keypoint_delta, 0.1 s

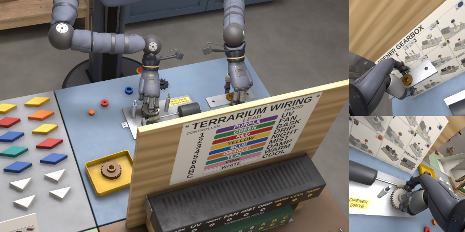R 113 1497 1252, 0 100 0, 8 0 -100, 43, tips 15 18 124, 24 77 125, 6 74 125, -10 40 65, -21 39 59. L 374 1349 1182, 1 100 -2, -37 2 93, 39, tips 15 -19 124, 24 -73 126, 6 -73 125, -10 -43 56, -22 -42 51. Camera 1571, 10 78 62, 99 -13 0

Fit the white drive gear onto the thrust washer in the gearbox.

R500461501501500479498500521t501518497i499493500m500493498r500500497l501500497 L500499501505499485494500513t501480495i499510498m500508498r500500500l500500500
